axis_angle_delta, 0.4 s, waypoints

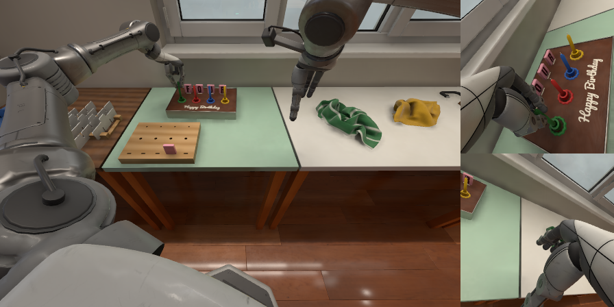R 559 54 247, 0 0 -100, 100 0 0, 104, tips 9 -10 133, 25 112 135, 7 113 135, -11 113 131. L 705 582 125, 0 0 -100, -93 37 0, 1, tips 17 -40 134, 26 -58 136, 7 -56 135, -11 -45 66. Base. Camera 127 37 486, 60 29 -74, 43 -90 0

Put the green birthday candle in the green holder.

right position: 0.0 0.0 0.0; rotation: -0.26 0.96 -0.12 0.1
left position: 0.1 -0.1 -0.3; rotation: 0.43 -0.71 0.56 0.3; gripper: 0.0; thumb: 0.1 -0.5 -0.1; index: -0.1 0.2 -0.1; middle: 0.0 0.2 -0.1; ring: 0.0 0.0 0.1
base: 0.0 0.0 0.0
